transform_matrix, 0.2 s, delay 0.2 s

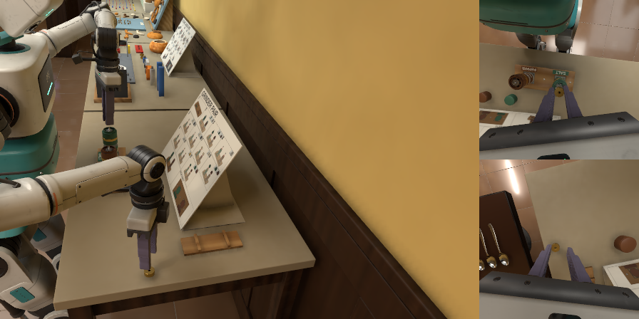R 362 -392 51, 0 1 -100, 36 93 0, 40. L 284 125 166, -7 -2 -100, -25 97 0, 24. Base. Camera 320 -1003 693, 31 80 -51, 95 -30 11
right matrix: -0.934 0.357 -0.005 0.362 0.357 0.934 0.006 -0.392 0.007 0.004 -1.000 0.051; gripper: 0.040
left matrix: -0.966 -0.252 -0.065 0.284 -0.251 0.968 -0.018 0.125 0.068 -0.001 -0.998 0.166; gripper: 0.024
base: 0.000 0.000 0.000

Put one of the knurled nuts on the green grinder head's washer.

right matrix: -0.934 0.357 -0.002 0.362 0.357 0.934 -0.002 -0.402 0.001 -0.002 -1.000 0.043
left matrix: -0.965 -0.252 -0.066 0.284 -0.252 0.968 -0.018 0.126 0.069 -0.001 -0.998 0.166; gripper: 0.018
